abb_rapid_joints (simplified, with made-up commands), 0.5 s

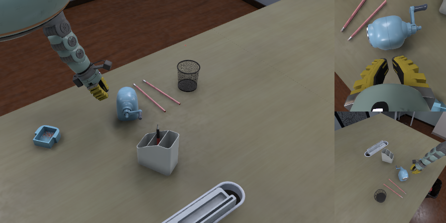R joints 102 -19 -1 20 -104 6 61, 338 58 102, 25 -36 -90, -83 -55 0, 12. Torso joints 936. Camera -416 -617 946, 64 35 -69, 49 -87 1
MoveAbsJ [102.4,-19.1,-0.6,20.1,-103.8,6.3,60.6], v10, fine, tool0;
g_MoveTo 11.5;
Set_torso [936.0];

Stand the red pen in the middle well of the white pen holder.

MoveAbsJ [114.0,-13.7,1.9,12.1,-73.0,8.2,20.1], v150, fine, tool0;
g_MoveTo 9.7;
